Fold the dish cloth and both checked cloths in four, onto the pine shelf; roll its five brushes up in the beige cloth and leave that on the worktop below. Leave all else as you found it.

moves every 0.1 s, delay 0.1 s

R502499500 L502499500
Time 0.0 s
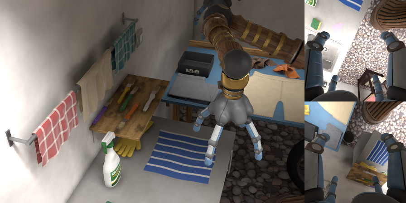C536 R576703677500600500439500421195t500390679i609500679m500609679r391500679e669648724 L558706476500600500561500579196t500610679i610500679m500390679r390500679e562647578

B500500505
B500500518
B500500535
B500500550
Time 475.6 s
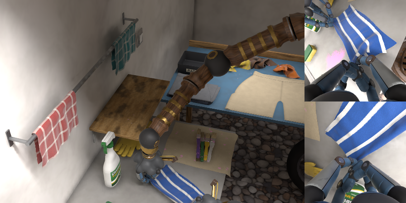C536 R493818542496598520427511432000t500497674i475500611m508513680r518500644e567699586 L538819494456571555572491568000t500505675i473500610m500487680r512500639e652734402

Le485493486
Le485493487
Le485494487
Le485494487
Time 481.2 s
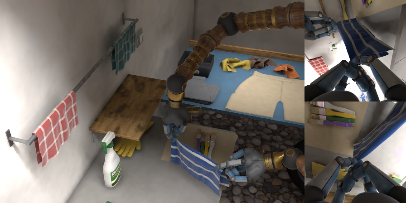C536 R523785572500600500427500431000t500497674i475500611m508513680r518500644e587685649 L569786523412541523547576544000t500505675i473500610m500487680r512500639e686729423

R501500498 L501500498499500500500
hold
L501500499500500500500
hold
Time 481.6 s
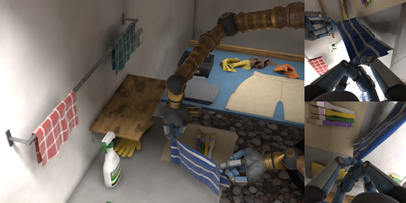C536 R523785571500600500427500431000t500497674i475500611m508513680r518500644e587685648 L569787523412541522547577544000t500505675i473500610m500487680r512500639e686729423

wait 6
R500502500e498498499 L501502500
R500505499 L500506499
R501507499 L500508499
R500507499 L500508499
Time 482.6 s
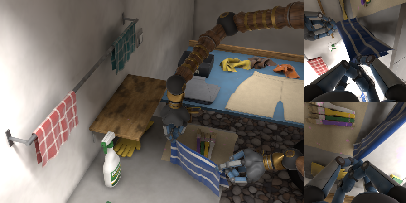C536 R523786571500600500427500431000t500497674i475500611m508513680r518500644e587685648 L568788523412541522547577544000t500505675i473500610m500487680r512500639e685729423

R499507498 L500507498
R499507497501500501500 L499507497
R498507496 L497508496
R496507494501500501500 L496508494
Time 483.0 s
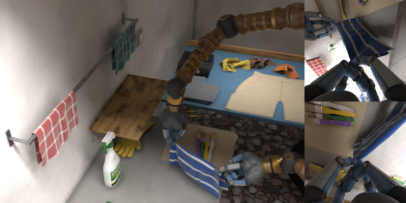C536 R522790571500600500427500431000t500497674i475500611m508513680r518500644e586687646 L568792522412541522547577544000t500505675i473500610m500487680r512500639e685730424

R494508493501500502500 L495508493
R493508491501500502500 L493508492
R493508491502500502500 L492508492
R492508491 L492508491
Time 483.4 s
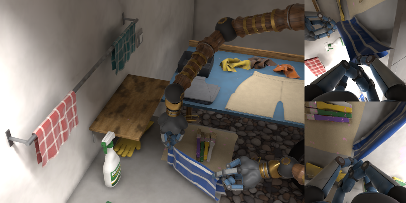C536 R520794568498600502427500431000t500497674i475500611m508513680r518500644e584689642 L565795519412541522547577544000t500505675i473500610m500487680r512500639e683731423

R493508491502500501500 L493509491501500499500
R493509491502500501500e491501485 L493510492502500498500
R493510492502500501500 L493510491502500497500
R493510491502500501500 L493510491503500497500
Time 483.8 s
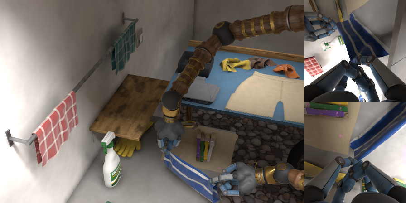C536 R516798564497600505427501431000t500497674i475500611m508513680r518500644e580691636 L561800516412542523548575545000t500505675i473500610m500487680r512500639e682731423

R493510491502500501500 L493510491503500497500
R493510491502500502500 L492510491503500497500
R492510491502500502500 L492510492503500497500
R492510491502500501500 L493510491503500497500
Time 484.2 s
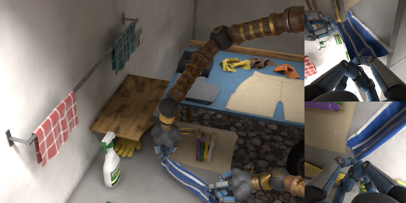C536 R512802561496600508427502431000t500497674i475500611m508513680r518500644e577693628 L558804512414545525551571548000t500505675i473500610m500487680r512500639e680732422

R493509491502500501500 L493510491503500496500
R493509491502500501500 L492510491503500496500
R492509491503500501500 L492509491502500497500
R492508491 L492508491502500497500e489503492
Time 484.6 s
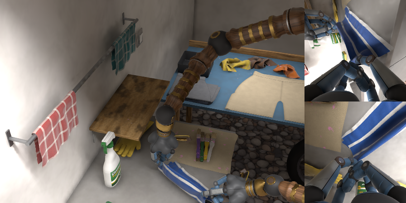C536 R508808556495599511427504432000t500497674i475500611m508513680r518500644e574695620 L553810508417549527555565552000t500505675i473500610m500487680r512500639e678733420

R492507491502499501500 L492507491503500497500e487503490
R492507491 L492506491503500497500
R492506491501500500500e493500479 L492506492503500497500
R493505492502500500500 L492506492503500497500
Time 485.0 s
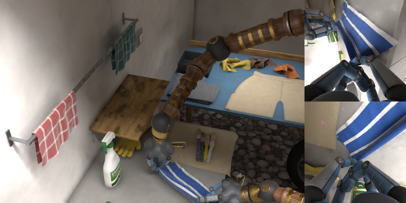C536 R503812552494599514428506431000t500497674i475500611m508513680r518500644e571697611 L549813504419551529558561554000t500505675i473500610m500487680r512500639e673734417

R493505492 L492506492503500497500
R493505492501500501500 L493505492503500497500
R493504493501500500500 L494504492503500497500
R494504493501500500500 L494504493502500497500
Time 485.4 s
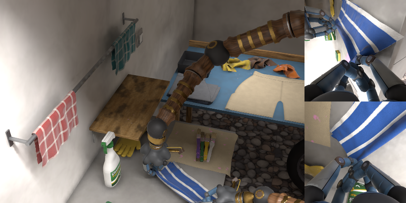C536 R500814549495599516428508432000t500497674i475500611m508513680r518500644e569697603 L545816501421553531561556557000t500505675i473500610m500487680r512500639e669734413

R495503493501500501500 L494503493502500497500
R495503494501500501500 L494503494502500498500
R495502495501500500500 L495503495502500498500
R496502495501500500500 L495502495502500498500
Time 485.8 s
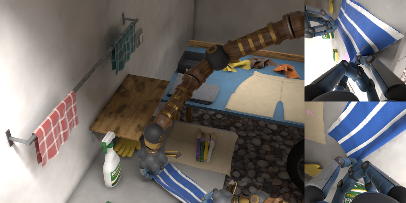C536 R496817545495598518427509432000t500497674i475500611m508513680r518500644e568698595 L542818497424556534563550559000t500505675i473500610m500487680r512500639e664734409

R496502495 L496501495
R497501496 L497501496501500499500
L499500499
hold
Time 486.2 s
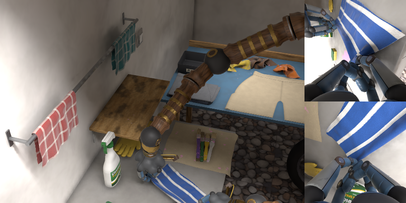C536 R494818543496598519427510432000t500497674i475500611m508513680r518500644e567699589 L539819495426557535564547560000t500505675i473500610m500487680r512500639e660733406

R501499501 L501499501
hold
hold
hold
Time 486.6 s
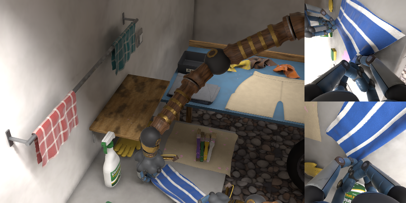C536 R494818543495598519428510432000t500497674i475500611m508513680r518500644e567699589 L539819495426557535564547560000t500505675i473500610m500487680r512500639e660733406

R501499501
L502499501
R502499502
hold
L501499501
hold
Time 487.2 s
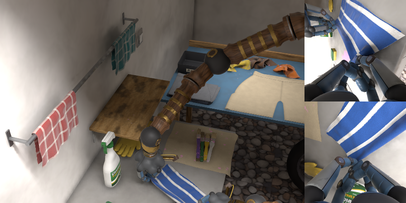C536 R494818543495598519428510432000t500497674i475500611m508513680r518500644e567699589 L539819495426557535564547560000t500505675i473500610m500487680r512500639e660733406

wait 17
Rt500491502m492506501
Rt500489503
Rt500489503
Rt500489502m498506500
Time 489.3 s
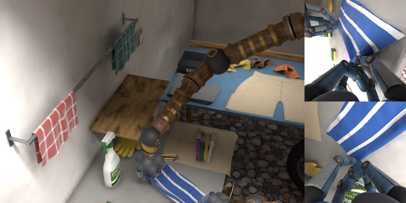C536 R494818543495598519428510432005t500490675i475500611m502515681r518500644e567699589 L539819495426557535564547560000t500505675i473500610m500487680r512500639e660733406

Rt500489502m499506501
Rt500489501m500506500
Rt500489501m500506500
Rt500489501m500506500
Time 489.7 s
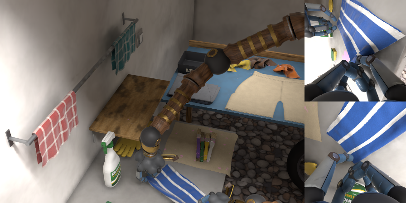C536 R494818543495598519428510432025t500477678i475500611m500522681r518500644e567699589 L539819495426557535564547560000t500505675i473500610m500487680r512500639e660733406

Rt500489500m500506500
Rt500489500m500506500
Rt500493499m500506500
Rt500498498m500506500
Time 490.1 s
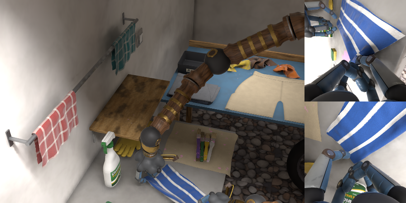C536 R494818543495598519428510432045t500464678i475500611m500528681r518500644e567699589 L539819495426557535564547560000t500505675i473500610m500487680r512500639e660733406

Rt500502497m500506499 Lm500494500
Rm500506499
Rm500506499
Rm500506499 Lm500494500
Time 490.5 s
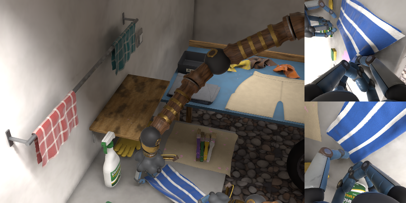C536 R494818543495598519428510432053t500463675i475500611m500535680r518500644e567699589 L539819495426557535564547560000t500503673i473500610m500483680r512500639e660733406

Rm500506499 Lm500494500
Rt500500501 Lm500494500
Rm500502500 Lm500494500r506500489
Lm500494500
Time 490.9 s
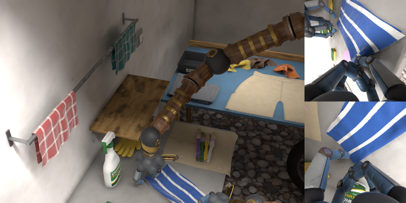C536 R494818543495598519428510432059t500463675i475500611m500542679r518500644e567699589 L539819495426557535564547560005t500502673i473500610m500477680r512500639e660733406

Lm500494500
Lm500494499
Lm500494499
Lm500494499
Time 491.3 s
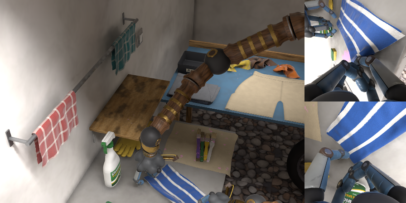C536 R494818543495598519428510432060t500463676i475500611m500542679r518500644e567699589 L539819495426557535564547560012t500502673i473500610m500470679r512500639e660733406

Lm500494499
R501498500 L502499500m500492500
R500496499 L504499498m500492500
R499493499 L507499495m500494501
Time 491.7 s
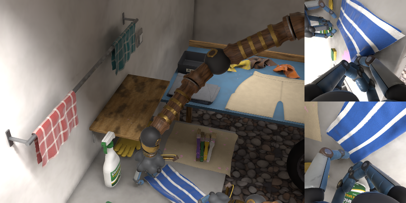C536 R494818543495598519428510432060t500463676i475500611m500542679r518500644e567699589 L539819495426557535564547560019t500502673i473500610m500464678r512500639e660733406

R498491498 L509498493
R499489498501500500500 L510498492e504494493
R500487498 L511498490e505493492
R502485499 L511498490
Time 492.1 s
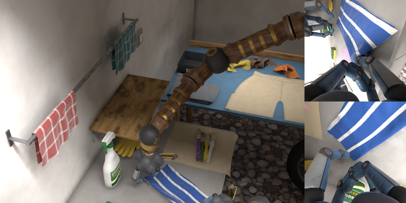C536 R493814542495598520427510432060t500463676i475500611m500542679r518500644e566697589 L542819492426557535564547560024t500502673i473500610m500458679r512500639e663731404

R505483500e496490508 L512496490
R507482499e496489510 L512494490
R508481498e497491510 L509493492
R510482498e498493510 L506493495
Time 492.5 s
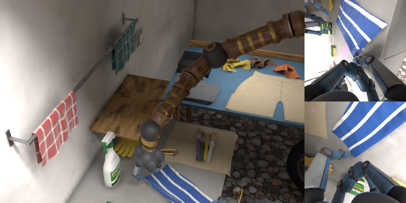C536 R494807541495598520428510432060t500463676i475500611m500542679r518500644e565693593 L547817487426557535565547560024t500502673i473500610m500458679r512500639e668727402

R509482500e498492510 L503490498
R510483501 L502489499
R512484502 L502488499
R513485503 L502486500
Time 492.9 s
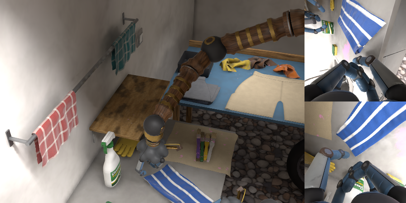C536 R497800541495598520428510432060t500463676i475500611m500542679r518500644e564689600 L548814485426557535565547560024t500502673i473500610m500458679r512500639e669724399

R513486505 L502485501
R513488505 L502485501
R512489505 L501486500
R512491504 L501486500
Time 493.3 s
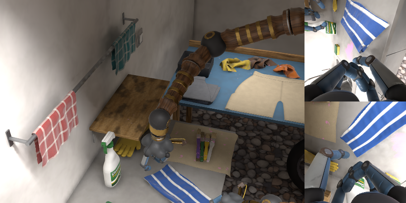C536 R503794542495598520428510432060t500463676i475500611m500542679r518500644e565687606 L549807485426557535565547560024t500502673i473500610m500458679r512500639e669721396

R510492504 L501488501
R509494503 L501490501
R506496503 L501494501
L501497501
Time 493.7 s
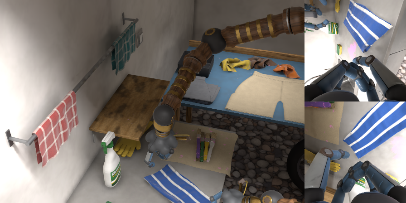C536 R507790544495598520427510432060t500463676i475500611m500542679r518500644e566686611 L548802485426557535565547560024t500502673i473500610m500458679r512500639e668719393

Le495499497
hold
hold
Lt500510503
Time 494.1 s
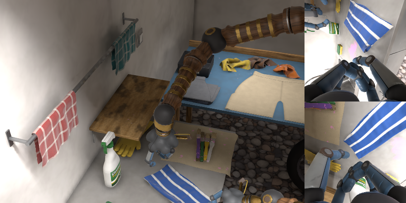C536 R507790544495598520427510432060t500463676i475500611m500542679r518500644e566686611 L548802485426557535565547560024t500502673i473500610m500458679r512500639e667719392

L502499501
Lt500511503
Lt500511502
Lt500511502
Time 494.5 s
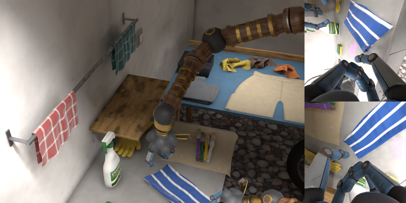C536 R507790544495598520428510432060t500463676i475500611m500542679r518500644e566686611 L548802485426557535564547560034t500511676i473500610m500458679r512500639e667719392

Lt500511502
Lt500511501
Lt500511501
Lt500511500
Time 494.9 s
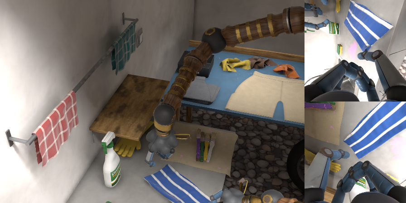C536 R507790544495598520428510432060t500463676i475500611m500542679r518500644e566686611 L548802485426557535564547560047t500525678i473500610m500458679r512500639e667719392

Lt500511500
Lt500509499
Lt500504498
Lt500499497
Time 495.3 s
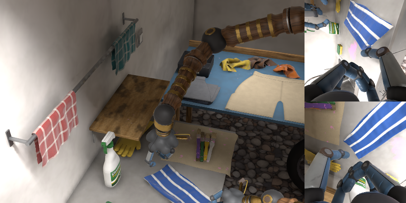C536 R507790544495598520428510432060t500463676i475500611m500542679r518500644e566686611 L548802485426557535564547560061t500538678i473500610m500458679r512500639e667719392

Le505503506
Lt500498499e513505512
Le515505515
Le514504515
